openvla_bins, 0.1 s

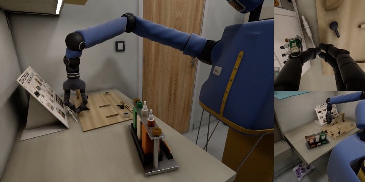R -330 101 808, -3 95 30, 95 -7 31, 0, tips 0 -7 174, 15 7 177, -15 7 176. Base. Camera 401, 0 -95 -31

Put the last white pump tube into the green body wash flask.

128 128 128 128 128 128 1 128 125 129 128 130 129 128 130 129 128 128 128
